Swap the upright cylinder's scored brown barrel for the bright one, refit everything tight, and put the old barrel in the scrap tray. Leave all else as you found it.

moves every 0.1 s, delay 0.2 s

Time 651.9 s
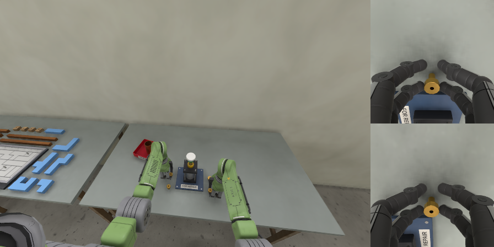C540 R539702336488599501489500401009t518488645i518513645m482517646r482480646e547634258 L470702363512599499511500599009t519512645i518487645m482482646r482518646e454632287

R500491499t500501500 L500491498r500490497
R499484499 L500484499
R498477499 L501476499
R495468502500501500500 L505468500500501500500
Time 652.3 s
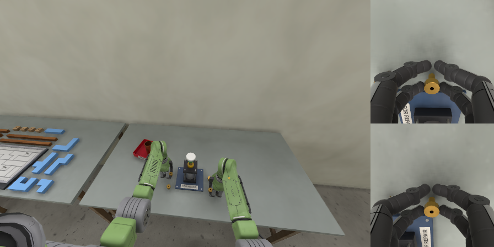C540 R539697336488599501489500401002t518490644i518508643m482517646r482481646e547633257 L470697363512599500511499599003t519510644i518491644m482482646r482518646e454631286

R490459505500504500500 L510459502499504500500
R486453508500506500500 L515452504499506500500
R483451509500506500500 L517450505500506500500
R482452510500506500500 L519452506500506500500
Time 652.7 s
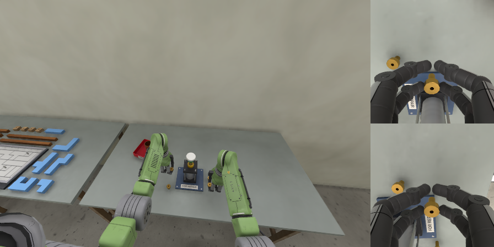C540 R536682338489599502484500401001t518490644i518508643m482517646r482481646e546628260 L474682364512599499516500599003t519510644i518491644m482482646r482518646e456626289

R482455511499507501500e496490511 L520454506499507500500e510471515
R480464512499506501500 L521464506499506500500
R478478515499504500500 L524478507500505500500
R478491515500503500500 L525491508500503500500
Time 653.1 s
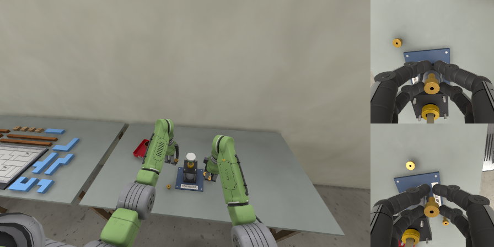C540 R526663344488599503474500403001t518490644i518508643m482517646r482481646e544622267 L484663368511599497525500597002t519510644i518491644m482482646r482518646e460616294

R481498513500502500500 L523498508500502500500
R486501509 L517502504
R490502504 L510502500
R495501500 L505501498
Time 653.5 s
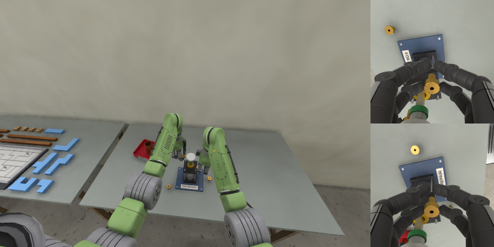C540 R519662349489599503472499404001t518490644i518508643m482517646r482481646e540620273 L492662370511599497528500596002t519510644i518491644m482482646r482518646e465612298

L502499498
hold
R500499499
hold
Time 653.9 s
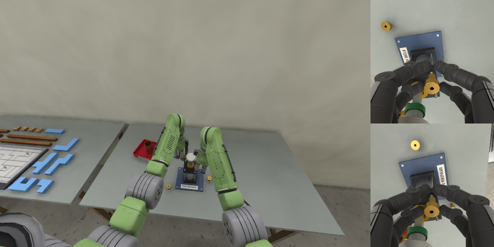C540 R518663350489599503472500404001t518490644i518508643m482517646r482481646e540620274 L494663370511599497528500596002t519510644i518491644m482482646r482518646e465613299

hold
hold
R500499499
hold
